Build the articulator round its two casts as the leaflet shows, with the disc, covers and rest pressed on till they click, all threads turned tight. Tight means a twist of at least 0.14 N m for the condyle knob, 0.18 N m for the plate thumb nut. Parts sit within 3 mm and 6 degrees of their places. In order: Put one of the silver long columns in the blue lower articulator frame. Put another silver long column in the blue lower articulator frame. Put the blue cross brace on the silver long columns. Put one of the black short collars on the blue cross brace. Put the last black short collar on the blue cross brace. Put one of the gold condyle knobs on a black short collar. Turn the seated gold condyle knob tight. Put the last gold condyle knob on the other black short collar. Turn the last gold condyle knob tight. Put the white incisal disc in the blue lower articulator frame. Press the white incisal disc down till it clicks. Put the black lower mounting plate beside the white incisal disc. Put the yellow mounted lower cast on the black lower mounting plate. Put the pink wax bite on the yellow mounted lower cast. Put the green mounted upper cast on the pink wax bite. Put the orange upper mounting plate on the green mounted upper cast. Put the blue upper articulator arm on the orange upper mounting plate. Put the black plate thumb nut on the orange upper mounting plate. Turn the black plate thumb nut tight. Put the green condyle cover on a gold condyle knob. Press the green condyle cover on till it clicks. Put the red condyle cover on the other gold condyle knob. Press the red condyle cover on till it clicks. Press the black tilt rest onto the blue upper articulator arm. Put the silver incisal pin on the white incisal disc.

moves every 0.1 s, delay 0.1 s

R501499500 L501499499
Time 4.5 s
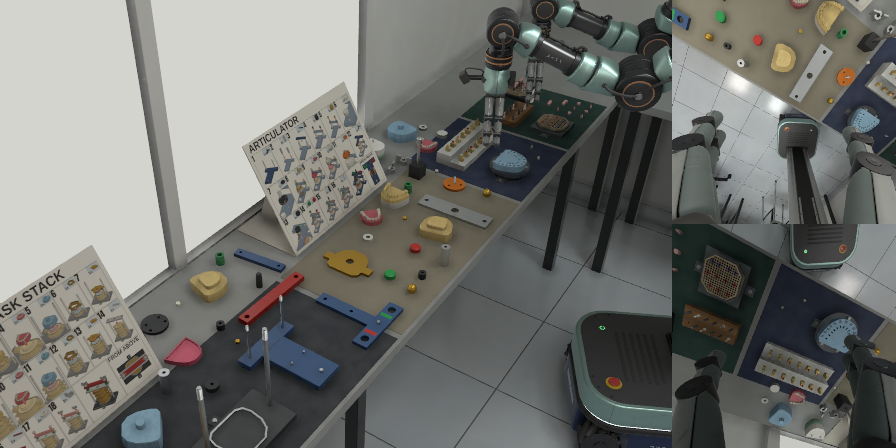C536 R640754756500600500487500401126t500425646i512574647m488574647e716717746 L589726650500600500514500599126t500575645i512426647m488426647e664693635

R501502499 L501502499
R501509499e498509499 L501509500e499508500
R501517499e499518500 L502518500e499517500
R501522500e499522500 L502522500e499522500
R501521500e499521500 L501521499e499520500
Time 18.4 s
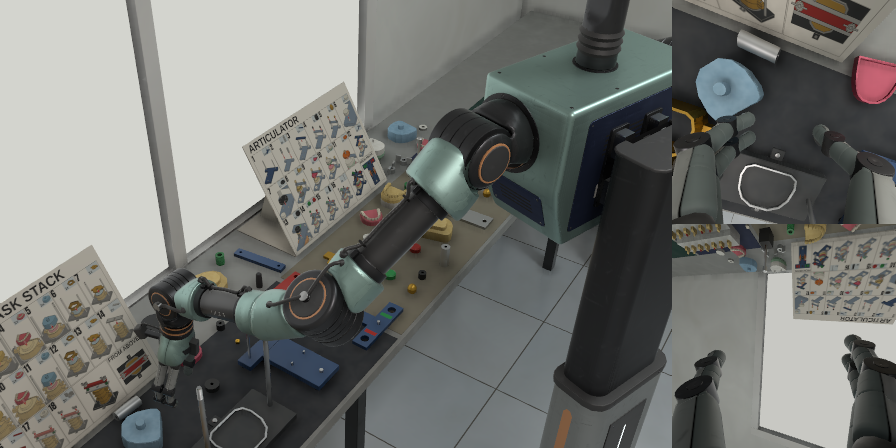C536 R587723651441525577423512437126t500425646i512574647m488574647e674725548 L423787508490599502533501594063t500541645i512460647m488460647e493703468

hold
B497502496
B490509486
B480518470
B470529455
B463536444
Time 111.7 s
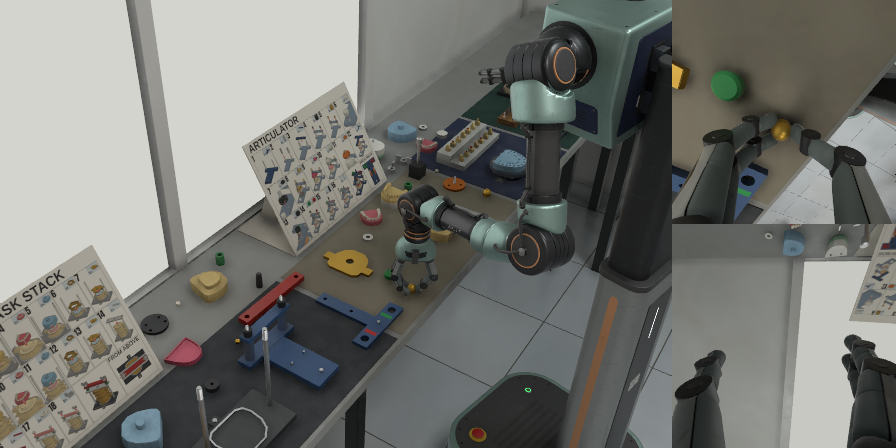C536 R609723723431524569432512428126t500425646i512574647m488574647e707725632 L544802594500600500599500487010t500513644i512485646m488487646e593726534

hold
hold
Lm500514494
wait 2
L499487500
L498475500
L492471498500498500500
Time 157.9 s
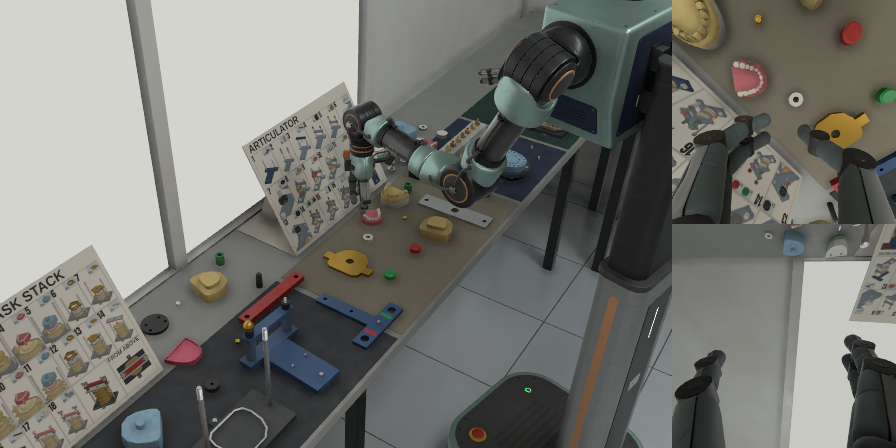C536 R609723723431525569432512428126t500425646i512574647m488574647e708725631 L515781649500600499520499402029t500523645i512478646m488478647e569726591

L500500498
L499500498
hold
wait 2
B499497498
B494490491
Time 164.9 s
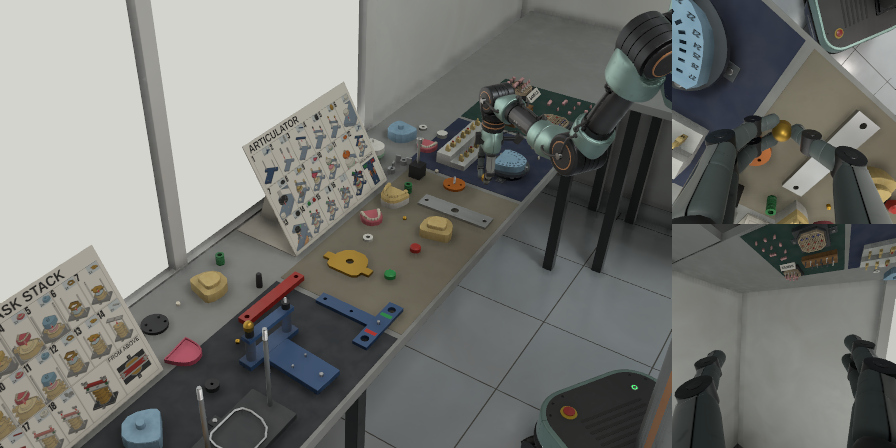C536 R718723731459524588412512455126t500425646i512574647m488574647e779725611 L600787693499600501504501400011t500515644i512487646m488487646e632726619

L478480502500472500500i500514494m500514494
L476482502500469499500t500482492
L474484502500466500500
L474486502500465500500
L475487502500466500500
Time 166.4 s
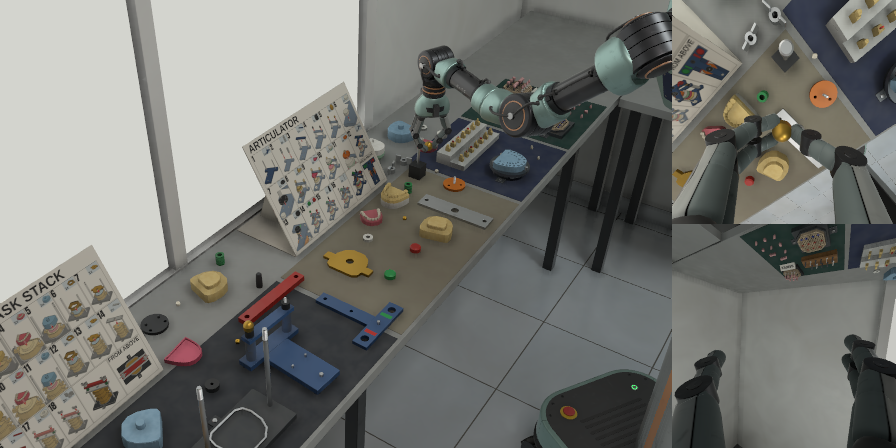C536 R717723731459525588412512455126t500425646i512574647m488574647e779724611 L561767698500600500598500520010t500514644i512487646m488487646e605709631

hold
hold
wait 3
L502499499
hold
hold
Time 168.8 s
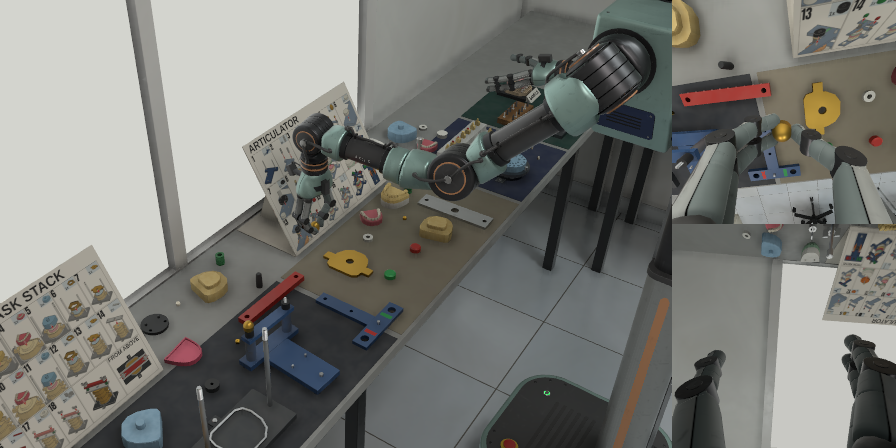C536 R598723709418525552449512415126t500425646i512574647m488574647e712724640 L483767597500600500570500571010t500514644i512487646m488487646e555708560

B514528553
B511522543
B508515531
B505510519
B503504508
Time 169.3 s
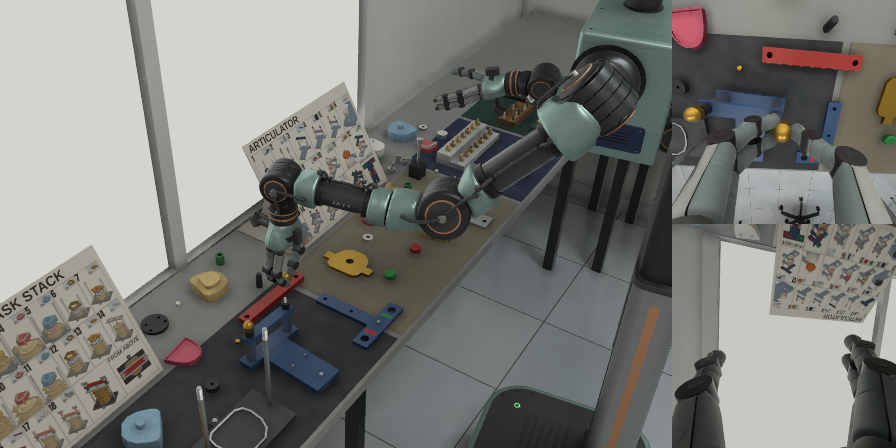C536 R568723689411525538464512408126t500425646i512574647m488574647e694724641 L472767561500600500557500582010t500514644i512487646m488487646e550708539

hold
hold
hold
hold
hold
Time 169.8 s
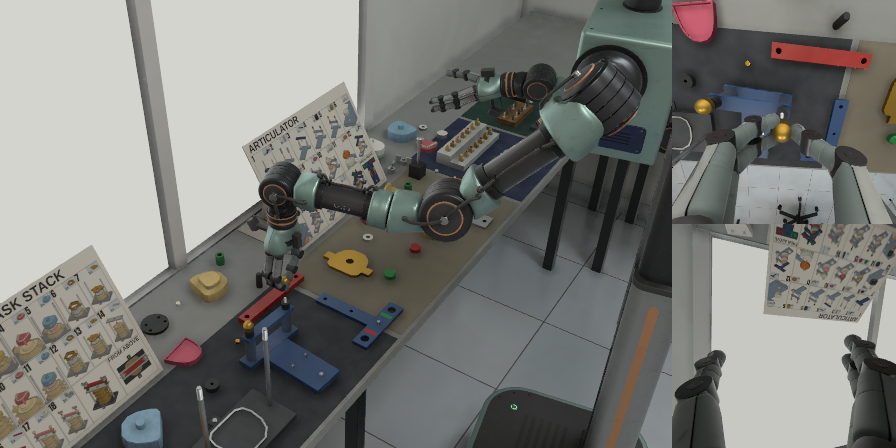C536 R567723689411525538464512407126t500425646i512574647m488574647e693724641 L473766560500600500557500582010t500514644i512487646m488487646e550708539

L498504502500501500500
L496508505500502500500
L497508505
L499506503
L501504501
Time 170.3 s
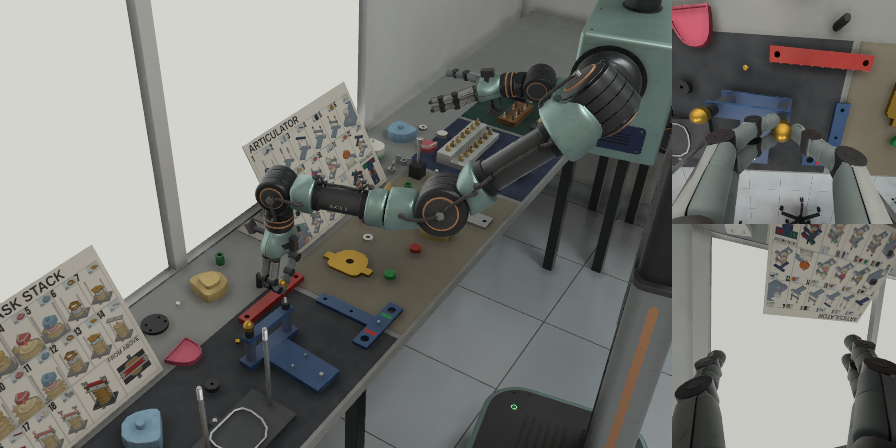C536 R567723689411525538464512407126t500425646i512574647m488574647e693724641 L471770561500600500558500581010t500514644i512487646m488487646e548706542

L501501500
hold
L501499500
hold
hold
hold
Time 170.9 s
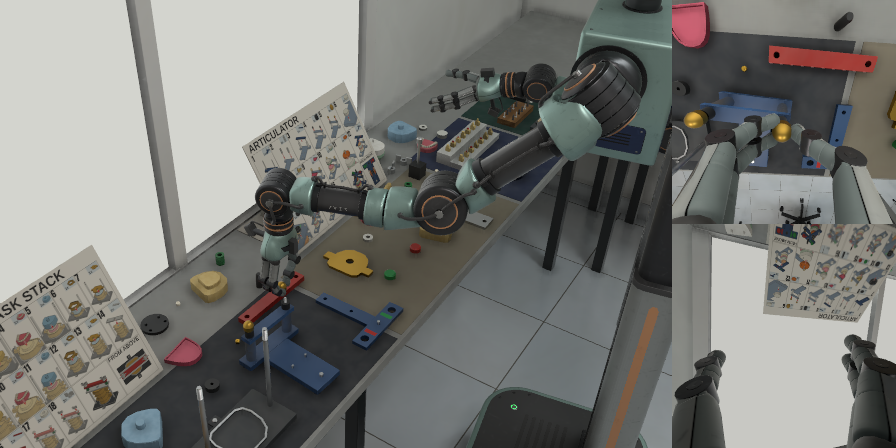C536 R567723689411525538464512407126t500425646i512574647m488574647e693724641 L471771562500600500558500581010t500514644i512487646m488487646e548706542

L504495498500503501500
L506493496499506501500
L507497495499505501500
L505502496499503501500
L504504498499502500500
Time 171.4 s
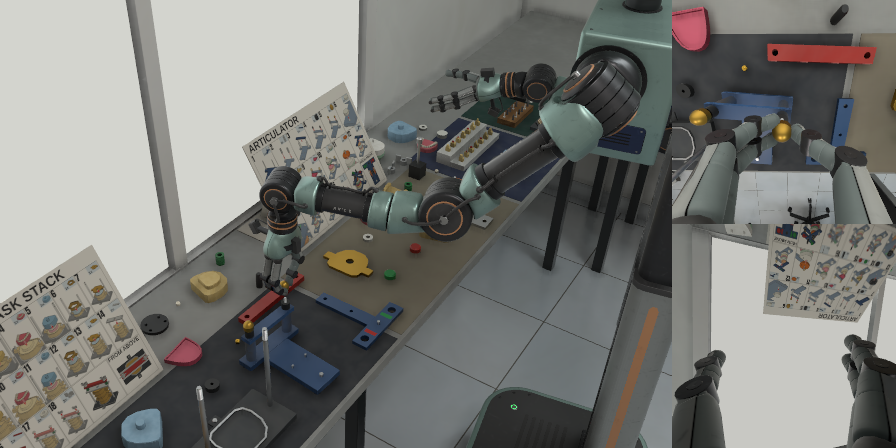C536 R567723689411524538464512407126t500425646i512574647m488574647e693724641 L473771560498600499563502577010t500514644i512487646m488487646e550709540

hold
L501500500500501500500
hold
hold
hold
hold
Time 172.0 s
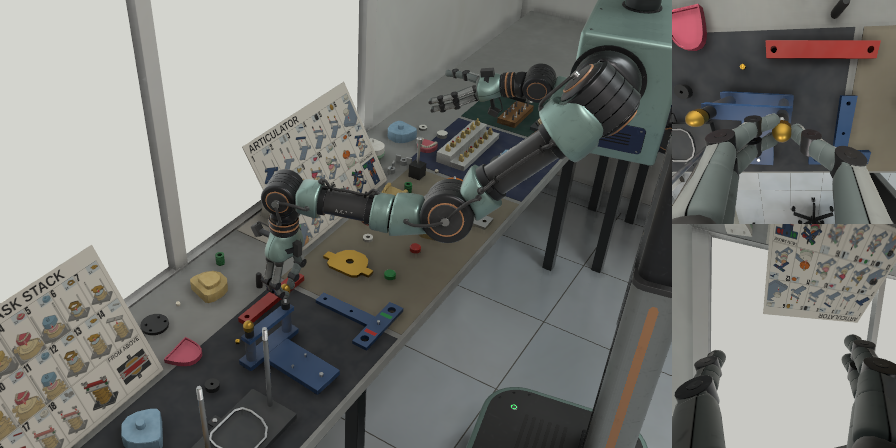C536 R567723689411525538464512407126t500425646i512574647m488574647e693724641 L473771560499600499565502576010t500514644i512487646m488487646e551709540

L501500500500500501500
L501502500
L502503499
L502504499499499501500
L502503499
L502503500
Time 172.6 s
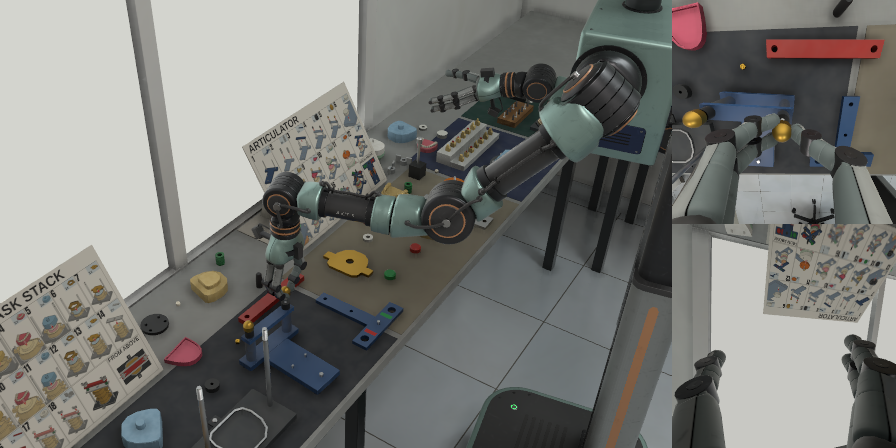C536 R567723689411525538464512407126t500425646i512574647m488574647e693724641 L473773560497600498564504577010t500514644i512487646m488487646e552710540

L501503500
L501503500
L501503500
L502504500
L502503500
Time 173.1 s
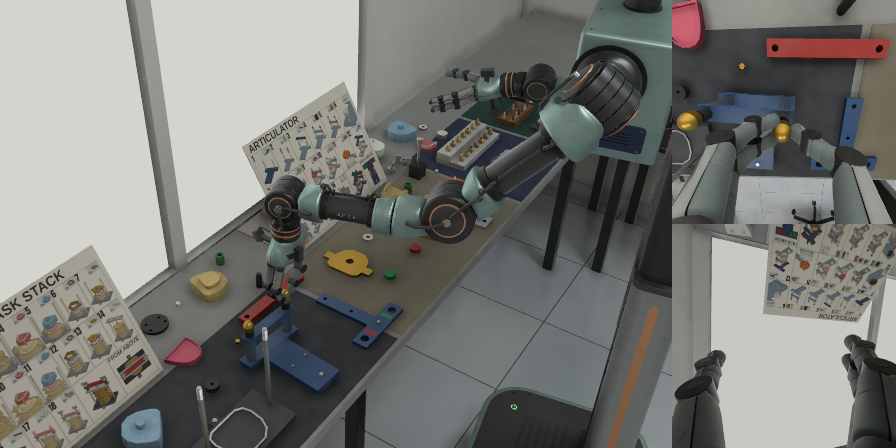C536 R567723689411525538464512407126t500425646i512574647m488574647e693724641 L473776560497600498564504577010t500514644i512487646m488487646e551710540

hold
Lt500484492i500515493m500514494
hold
hold
L501498499501507498500t500482491i500517492m500515493
L501498499502516497500
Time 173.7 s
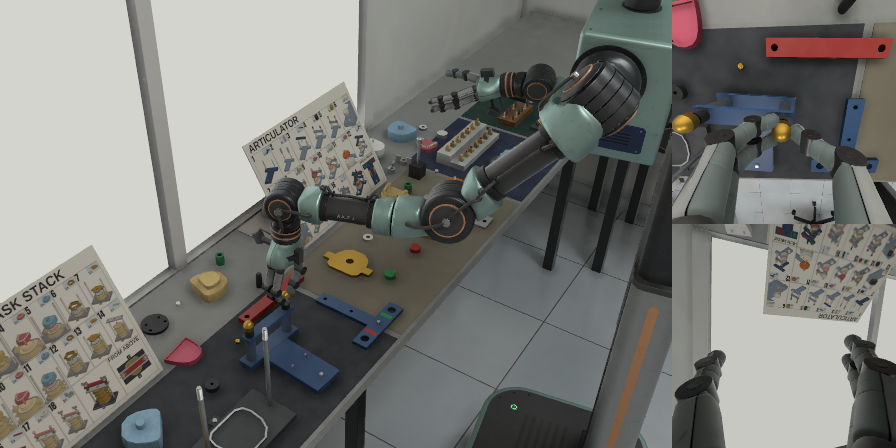C536 R567723689411525538464512407126t500425646i512574647m488574647e693724641 L473776560497600498565504576010t500514644i512487646m488487646e551709541

L501498499502530498500
L502498499501543499500m500515494
L502498499500549500500
L502498499500551500500
L501498499500551500500
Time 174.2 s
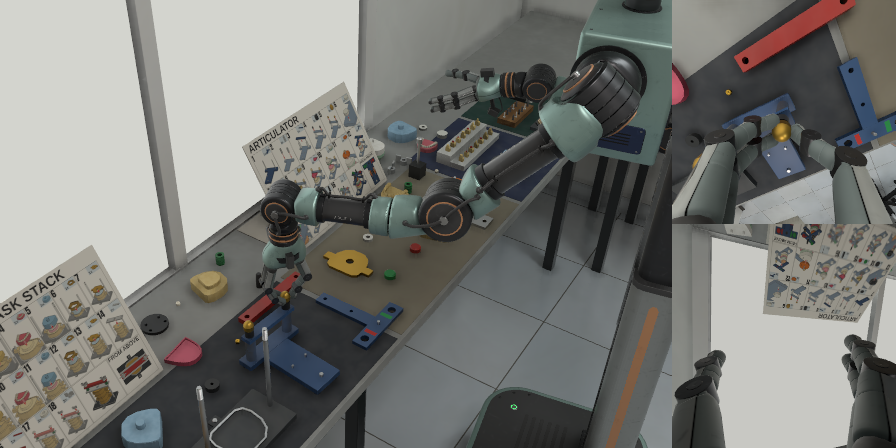C536 R567723689411525538464512407126t500425646i512574647m488574647e693724641 L473776559500600500598500518010t500514644i512487646m488487645e550709540

L501498499500551500500
L501498499500551501500
L501498499500551501500
L501498499499551500500
L501498499499551500500
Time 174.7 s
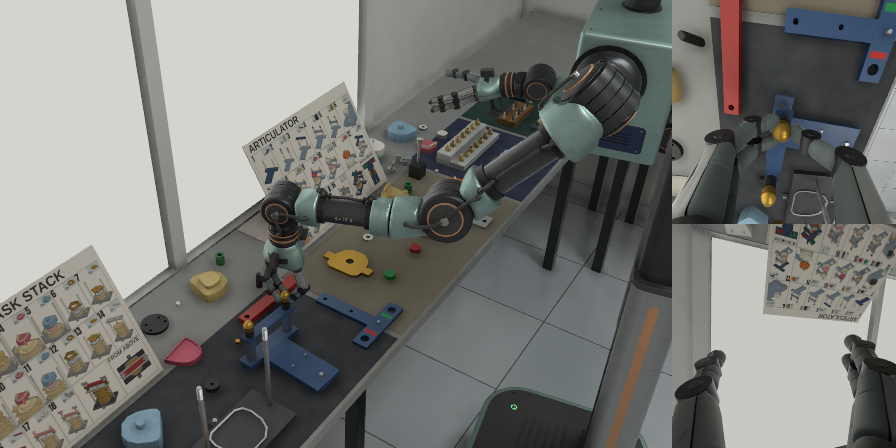C536 R567723689411525538464512407126t500425646i512574647m488574647e693724641 L473776559499600501573501431010t500514644i512487646m488487645e550709540

L500498499500550500500
L500498499500551500500
L500498499499551500500
L500498500499551500500
L500498500500552500500
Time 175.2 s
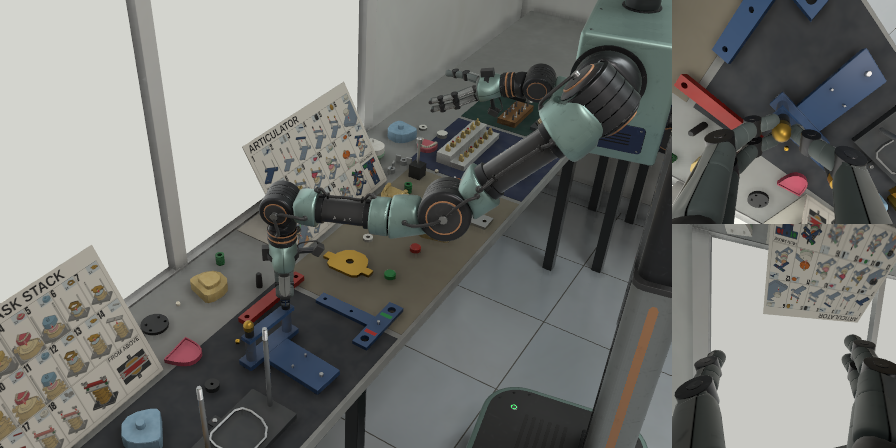C536 R567723689411525538464512407126t500425646i512574647m488574647e693724641 L472776559500600500488500401010t500514644i512487646m488488645e549708540

L500498500500550501500
L501498500500551501500
L501498500500551500500
L500498500499551500500
L501498500499549501500t500486494i500512495m500511496
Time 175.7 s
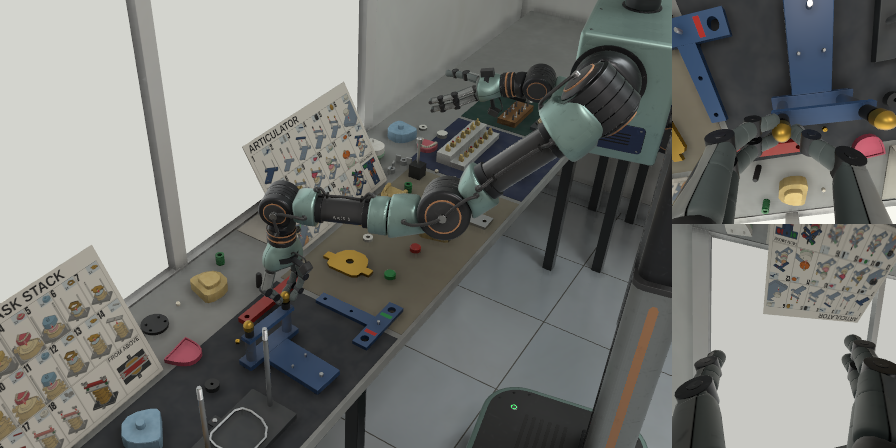C536 R567723689411525538464512407126t500425646i512574647m488574647e693724641 L472776559500600501413500450010t500514644i512487646m488488646e549707541

L501498500500543501500t500495498i500504498m500504498
L501498500500530500500t500501500i500499500m500499500
L501498500500510500500t500502500i500498500m500498500
L501499499500489500500t500503500i500497500m500497500
L501499499500468500500t500504500i500497500m500496500
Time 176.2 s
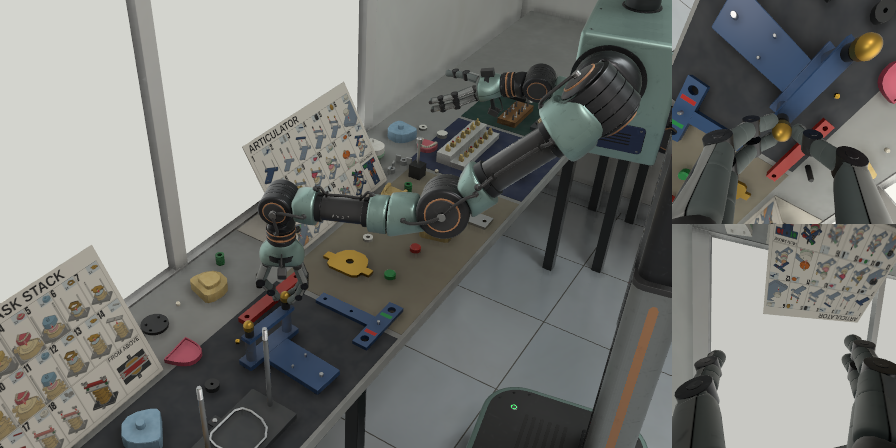C536 R567723689411525538464512407126t500425646i512574647m488574647e693724641 L472776559500600500400500497015t500517645i512485646m488485646e549707541

L501499498500453500500t500503500i500497500
L502499499500446500500t500501500
L502499499500445500500
L502499500500445500500
L502499499500444500500t500501500i500499500m500498500
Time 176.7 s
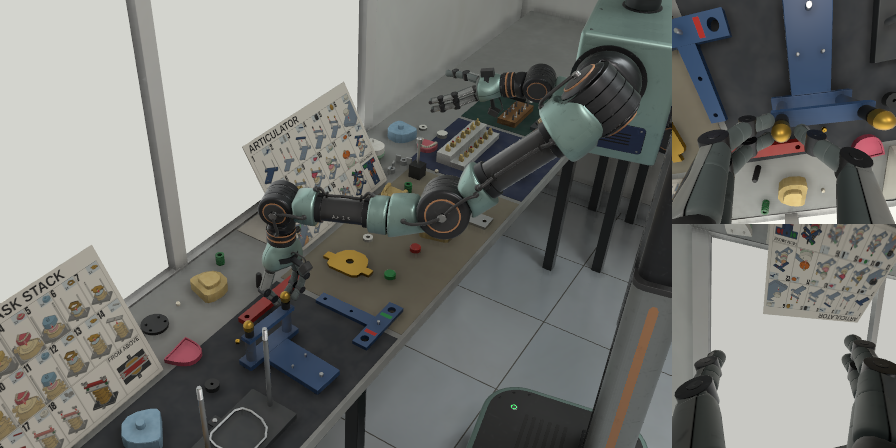C536 R567723689411525538464512407126t500425646i512574647m488574647e693724641 L472776559500600500439500421021t500520645i512482646m488482646e549707540

L503499500501445500500t500502500i500498500
L503498500501446500500
L503499500500444500500m500498501
L502499500500444500500t500501501i500499501
L502499501500446500500
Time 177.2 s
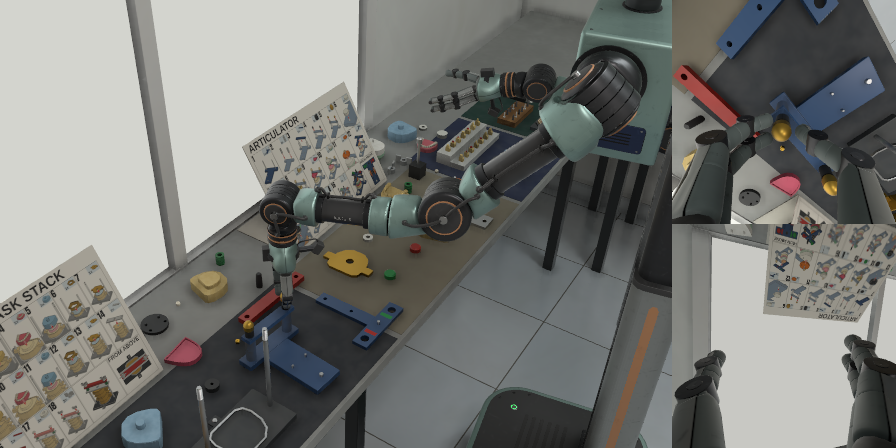C536 R567723689411525538464512407126t500425646i512574647m488574647e693724641 L473776559500600500536500407025t500521645i512480646m488479646e550708540

L502499500500446500500
L502499501500444500500
L502499501500444500500
L501498501500445500500
L501498501500445500500
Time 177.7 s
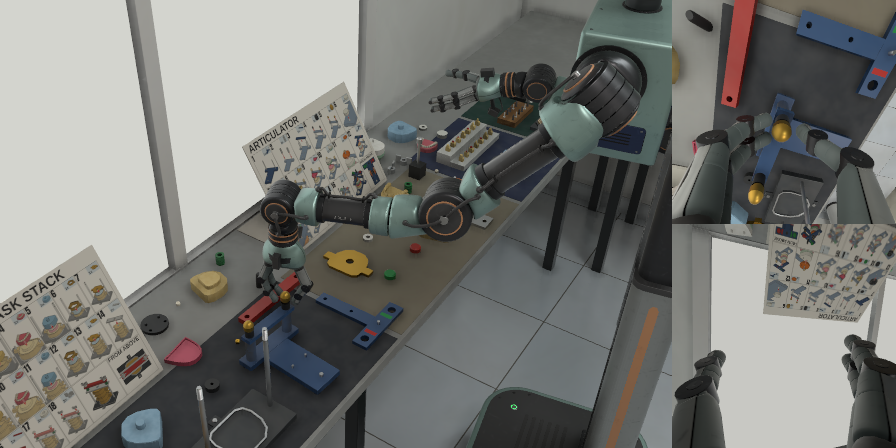C536 R567723689411525538464512407126t500425646i512574647m488574647e693724641 L473776559500600500598500481026t500522646i512479647m488479647e550708540

L501499501500445500500
L501499501500444501500
L501499501500445501500
L501499500501445500500
L500499500501445500500
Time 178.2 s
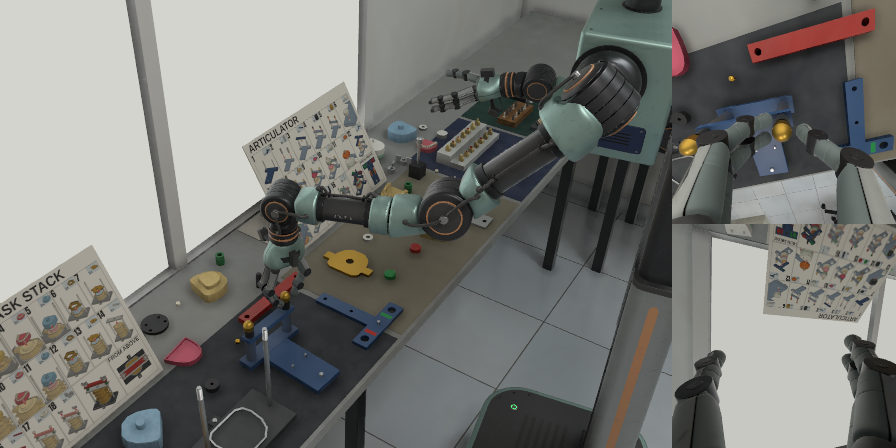C536 R567723689411525538464512407126t500425646i512574647m488574647e693724641 L473776560500600500568500573026t500522646i512479647m488479647e550708540

L499498500500447500500t500495500i500505500m500505500
L500499500500456500500t500494500i500506500m500506500
L501499500500468500500t500494500i500506500m500506500
L501499500500483500500t500494500i500506500m500506500
L501498500500494500500t500497500i500506500m500506500
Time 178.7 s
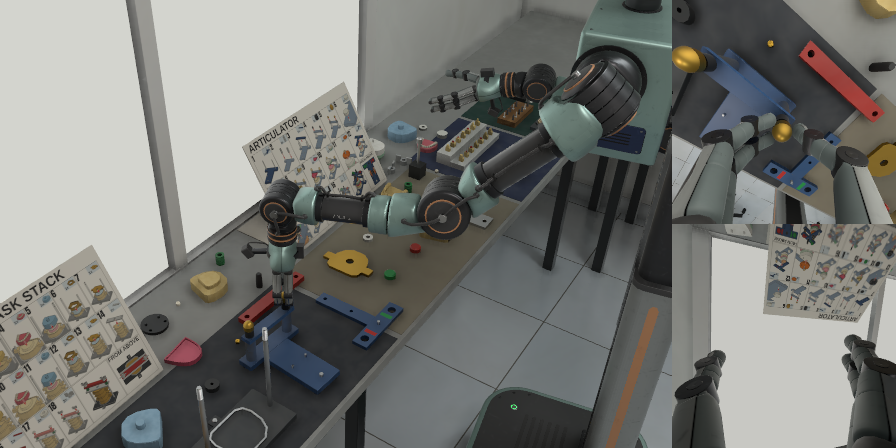C536 R567723689411525538464512407126t500425646i512574647m488574647e693724641 L472776560500600500497500600015t500517646i512484647m488484647e549708541

Lt500498499i500502499m500502499
Lt500490495i500508496m500507496
L501499500500501500500t500481491i500514494m500513494
L501499500500507501500t500476487i500518491m500518492
L501498500500516501500t500477488i500518492m500517493
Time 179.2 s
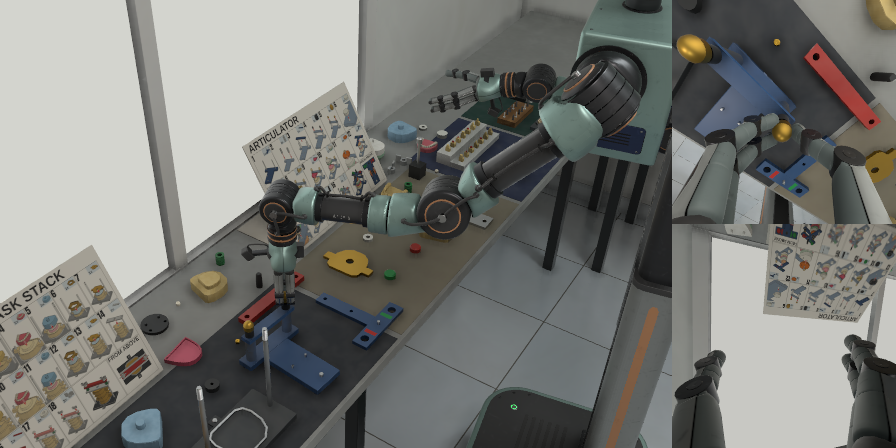C536 R567723689411525538464512407126t500425646i512574647m488574647e693724641 L472777560500600500496500600010t500514645i512487647m488487646e549708541

L502498499500532500500t500478489
L502498499500547500500
L502498499500554500500
L502498499500555500500
L502498499500556500500
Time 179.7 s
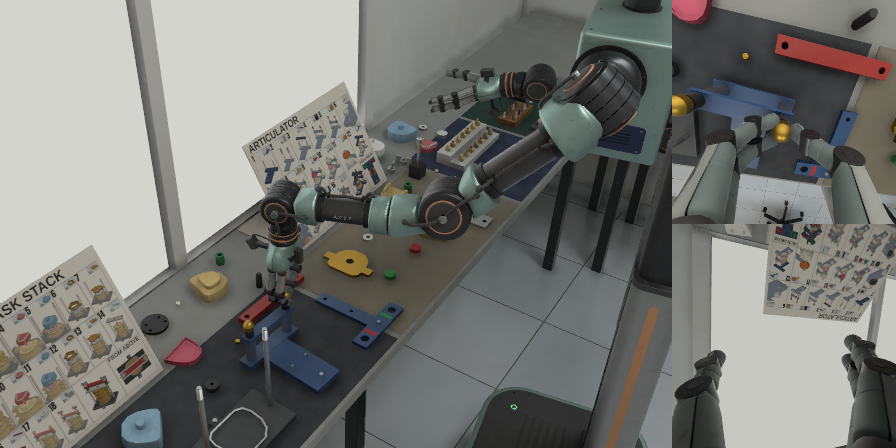C536 R567723689411525538464512407126t500425646i512574647m488574647e693724641 L473777560500600500563500577009t500514645i512487646m488487646e550708541

L502498499500556501500
L502498498500556501500
L501498498500556500500
L501498499499556500500
L501498499500557500500
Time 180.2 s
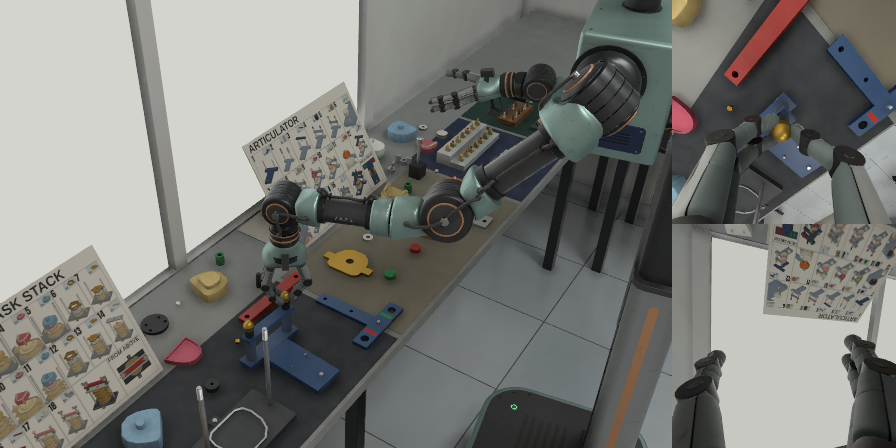C536 R567723689411525538464512407126t500425646i512574647m488574647e693724641 L473777559500600500599500487009t500514645i512487646m488487646e550709540

L501498499500556500500
L500498499500555500500
L500498499499556500500
L500498499500556500500
L500498499500557500500
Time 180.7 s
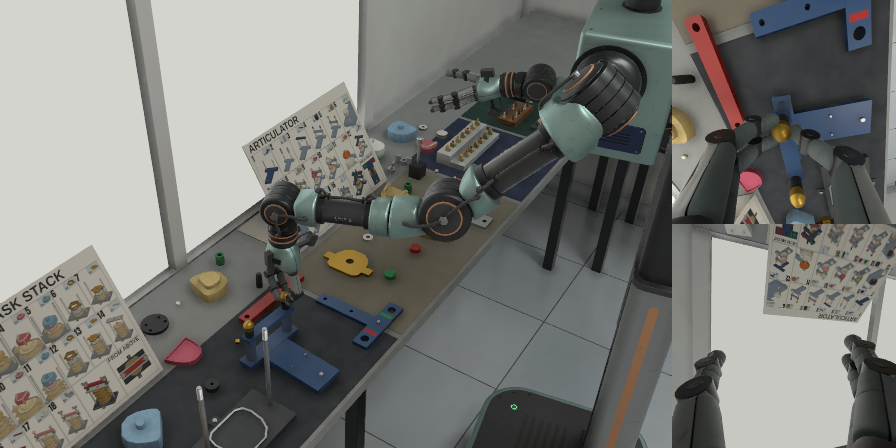C536 R567723689411525538464512407126t500425646i512574647m488574647e693724641 L472777559500600500540500408009t500514645i512487646m488487646e549708540

L500498500500556500500
L500498500500555501500
L500498500500555501500
L501498500499556501500
L501498501499557500500
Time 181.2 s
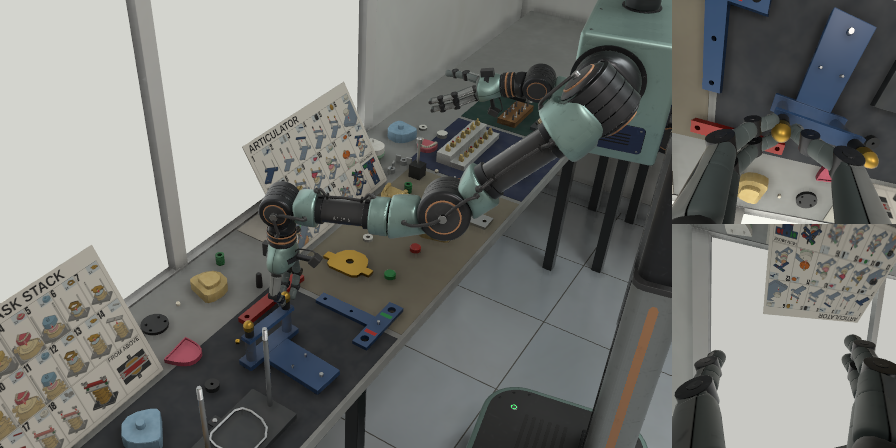C536 R567723689411525538464512407126t500425646i512574647m488574647e693724641 L472777559500600501443500418009t500513645i512487646m488487646e549708540

L501498501499556500500
L501498501500553500500t500483492i500514494m500512495
L501498500500544500500t500494498i500505499m500504499
L501497500500531500500t500501500i500499500m500499500
L501498500500510501500t500502500i500498500m500498500
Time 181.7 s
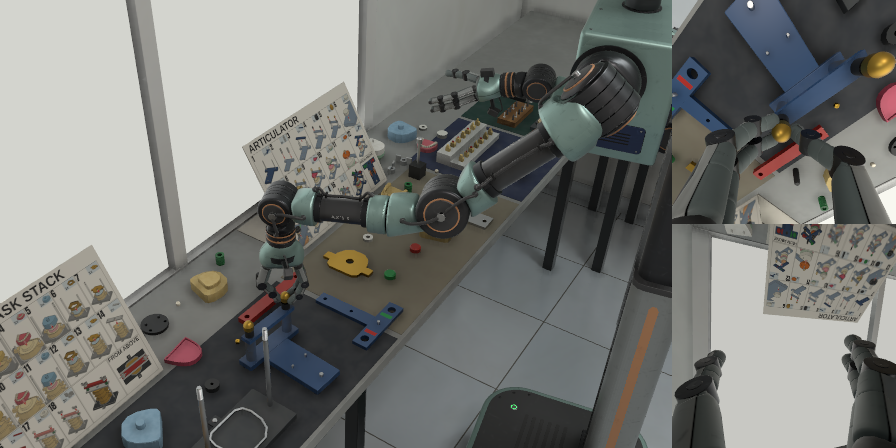C536 R567723689411525538464512407126t500425646i512574647m488574647e693724641 L472777559500600500400500495011t500514645i512486647m488486647e548707541

L501498499500489501500t500503499i500497499m500497499
L502498498500468500500t500504499i500497499m500496499
L502499498500453500500t500506500i500494500m500494500
L502499499500446500500i500495500
L502499500500445500500
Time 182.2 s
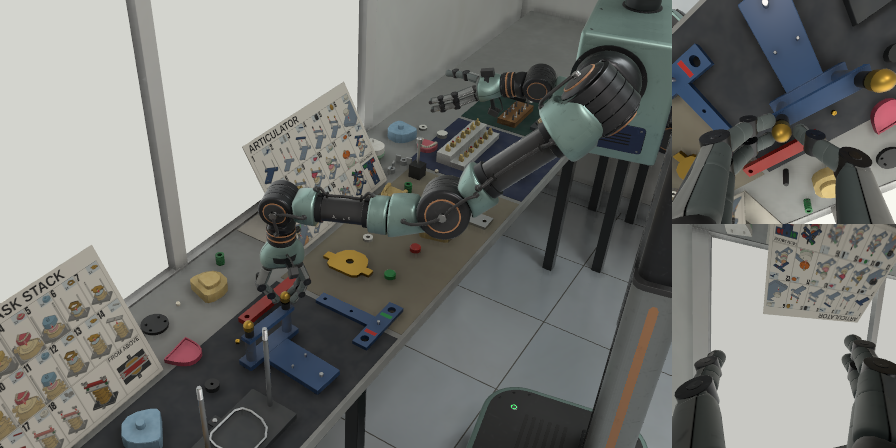C536 R567723689411525538464512407126t500425646i512574647m488574647e693724641 L472776559499600500413499451023t500520645i512481646m488481646e549708540

L502499500501445500500i500499500
L502499499501445500500
L502499499500445500500
L503499500500444500500
L503499500500444500500
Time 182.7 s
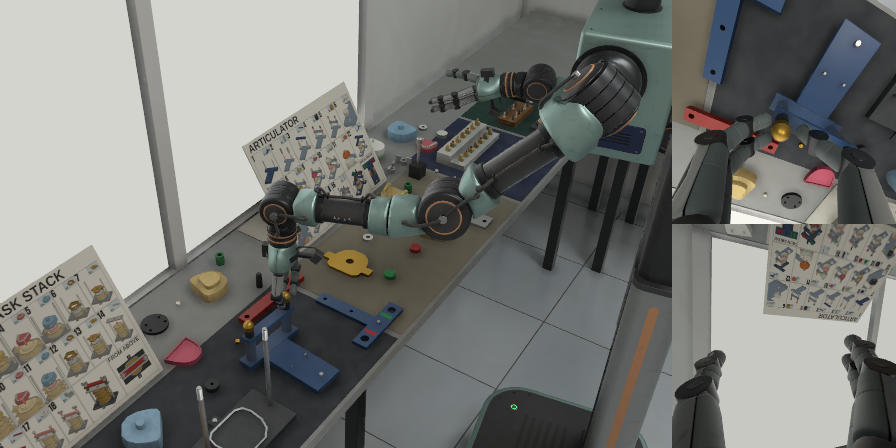C536 R567723689411525538464512407126t500425646i512574647m488574647e693724641 L472776559499600500495500400026t500522645i512479646m488479646e550708540

L502499500501445500500
L502499500501445500500
L502499501500444500500
L502499501500445500500
L502498501500444500500
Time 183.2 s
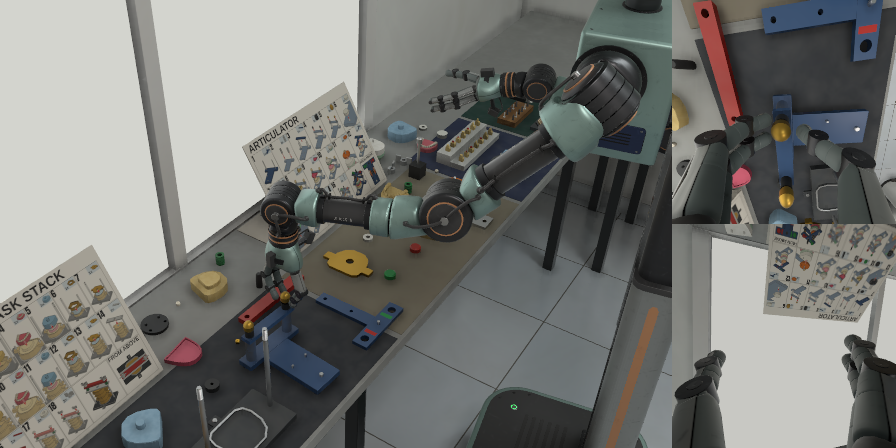C536 R567723689411525538464512407126t500425646i512574647m488574647e693724641 L473777559500600500582500443026t500522645i512479646m488479646e550709540

L501498501500444500500
L501499501501445500500
L501499501501445500500
L501499500500445500500
L500498501500444500500
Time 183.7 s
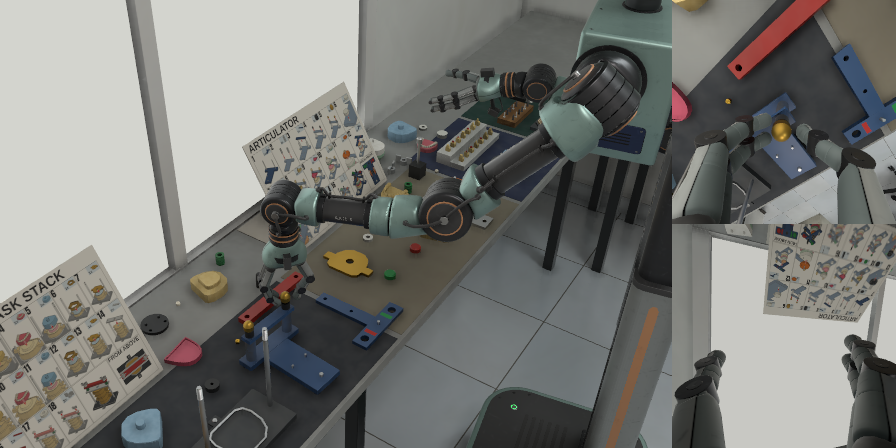C536 R567723689411525538464512407126t500425646i512574647m488574647e693724641 L473776559500600500592500539026t500522645i512479646m488479646e550708540

L500499501500444500500
L500499501500445500500
L500499500500446500500t500497500i500504500m500504500
L500499500500456500500t500496500
L501498500500468500500t500496500i500504500m500504500
